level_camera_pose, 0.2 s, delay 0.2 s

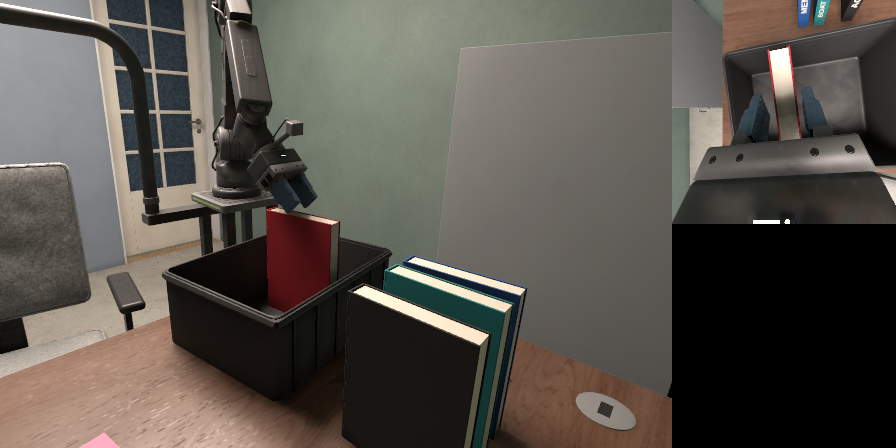R -65 175 721, 58 71 -40, -56 0 -83, 42. Camera 425, 1 29 96, 100 -3 0
R484544430558571460444500417042

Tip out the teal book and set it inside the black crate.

R493536418556572459441500419042
